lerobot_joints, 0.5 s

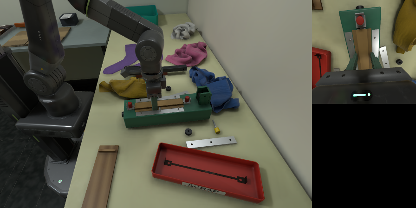R joints 2 31 88 0 61 -13, 528 -79 82, 1 0 -100, -20 98 0, 38. Torso joints 329. Base. Camera 597 -527 529, -10 70 -71, 99 10 -4
{"j1.pos": 1.8, "j2.pos": 30.8, "j3.pos": 88.2, "j4.pos": 0.2, "j5.pos": 60.6, "j6.pos": -13.5, "grip.pos": 35, "t1.pos": 329.0, "forward.pos": 0.0, "left.pos": 0.0, "turn_left.pos": 0.0}

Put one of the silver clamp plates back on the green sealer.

{"j1.pos": 1.7, "j2.pos": 29.7, "j3.pos": 87.1, "j4.pos": 0.2, "j5.pos": 63.1, "j6.pos": -13.4, "grip.pos": 32, "t1.pos": 329.0, "forward.pos": 0.0, "left.pos": 0.0, "turn_left.pos": 0.0}
